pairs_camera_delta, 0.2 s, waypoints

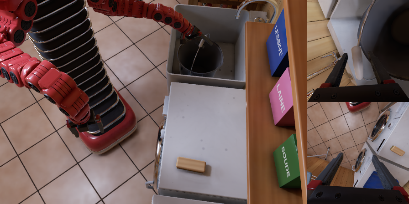R -234 109 1082, 1 47 88, 98 -18 8, 80. L 307 -331 1715, 76 47 46, -56 10 82, 57. Camera 2281, -1 -47 -88

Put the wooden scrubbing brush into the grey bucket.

R: position x=+0 y=+0 z=+0 | L: position x=+0 y=+0 z=+0 grip=+3
